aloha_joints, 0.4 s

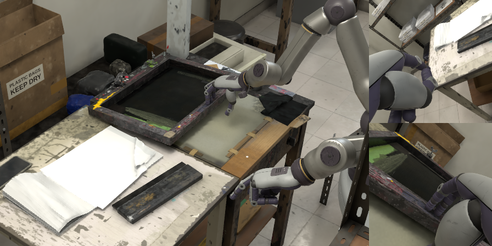R joints 27 18 131 -143 35 142, 495 -454 81, 15 -12 -98, 76 -62 19, 64, tips 17 11 137, 26 90 138, 6 92 137, -16 93 134. L joints -14 0 125 -53 20 29, 478 229 256, 17 8 -98, -93 35 -13, 0, tips 36 -86 104, 29 -124 133, 5 -28 83, -11 -25 77. Camera 771 1292 1321, -7 -80 -60, -100 6 4
[-0.250, 0.008, 2.184, -0.931, 0.349, 0.504, 0.00, 0.036, -0.086, 0.104, 0.029, -0.124, 0.133, 0.005, -0.028, 0.083, -0.011, -0.025, 0.077, 0.463, 0.315, 2.286, -2.501, 0.609, 2.485, 0.60, 0.017, 0.011, 0.137, 0.026, 0.090, 0.138, 0.006, 0.092, 0.137, -0.016, 0.093, 0.134]

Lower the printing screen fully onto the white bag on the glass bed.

[-0.251, 0.008, 2.184, -0.931, 0.349, 0.504, 0.00, 0.037, -0.086, 0.104, 0.029, -0.123, 0.133, 0.005, -0.027, 0.083, -0.011, -0.025, 0.077, 0.497, 0.379, 2.293, -2.575, 0.634, 2.552, 0.60, 0.017, 0.011, 0.137, 0.026, 0.092, 0.138, 0.005, 0.091, 0.138, -0.016, 0.093, 0.134]
